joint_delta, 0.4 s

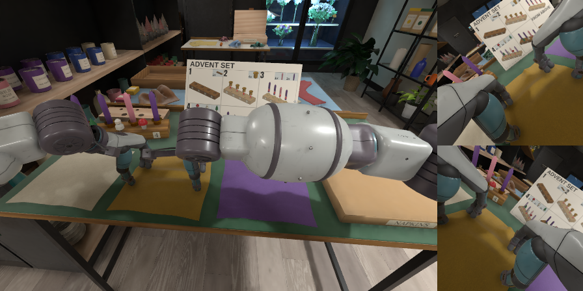R joints 117 25 -85 119 46 -91 84, 661 96 27, 0 0 -100, 99 13 0, 51, tips 22 22 153, 30 93 155, 6 93 154. L joints 107 73 -74 127 58 -64 46, 670 279 27, 1 0 -100, -97 23 -1, 53, tips 22 -21 154, 30 -94 155, 6 -94 154. Torso joints 282. Base. Head 4 37. Camera 264 6 445, 80 6 -60, 7 -100 0

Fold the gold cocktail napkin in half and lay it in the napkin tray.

R496500498499495502501499t500501500i500500500m500500500 L495500498499494504502497t500498500i500502500m499500500 B500500500 E500500
